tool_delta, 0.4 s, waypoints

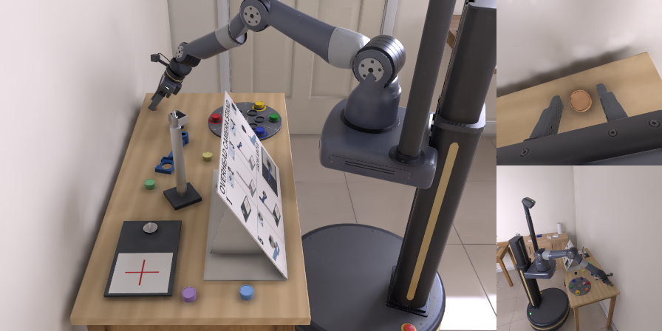R -333 872 1543, -61 80 0, 1 1 100, 52. Base. Camera 898, 0 60 80, 100 0 0

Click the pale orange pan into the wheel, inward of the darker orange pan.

R500500500500500500455 B500500500
